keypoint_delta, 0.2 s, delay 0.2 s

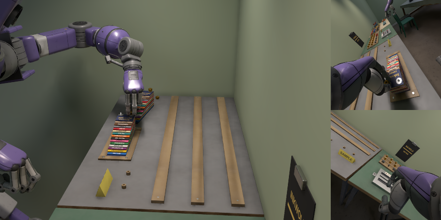R -306 435 680, 0 100 0, 100 0 -8, 16, tips 17 25 107, 17 69 108, 6 44 74, -10 40 66. L -118 478 1265, 0 100 -1, -17 1 99, 6, tips 15 -35 124, 24 -56 125, 6 -57 125, -10 -43 55. Base. Camera 558, 0 35 94, 100 0 0

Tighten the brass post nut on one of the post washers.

R500500500496500501505500500t500500500i500499500m500500500r500500500 L502500499515499489480499511t500490497i499506498m500504498r500500500
